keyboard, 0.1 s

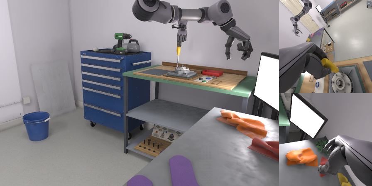R 444 123 1010, 0 100 0, 100 0 -2, 53, tips 15 13 124, 24 81 125, 5 81 126, -11 40 66, -27 38 59. L 321 135 1810, -1 100 -4, 21 4 98, 19, tips 16 -28 124, 22 -63 126, 5 -60 125, -12 -43 56, -28 -40 51. Base. Camera 1243, 0 29 96, 100 -1 0

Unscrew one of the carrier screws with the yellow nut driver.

L> a1 f2 s1 x15
